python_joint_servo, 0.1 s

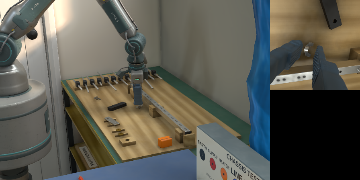R joints 8 39 111 19 30 -14, 543 -29 49, 3 16 -99, 19 97 17, 25. Torso joints 147. Base. Camera 177 -1748 707, 19 92 -33, 97 -22 -5
arm.servo_j([0.136, 0.687, 1.941, 0.337, 0.526, -0.239])
arm.gripper.move(0.025)
torso.move(0.147)
base.move(0.000, 0.000, 0.000)

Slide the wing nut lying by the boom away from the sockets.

arm.servo_j([0.149, 0.692, 1.935, 0.374, 0.533, -0.257])
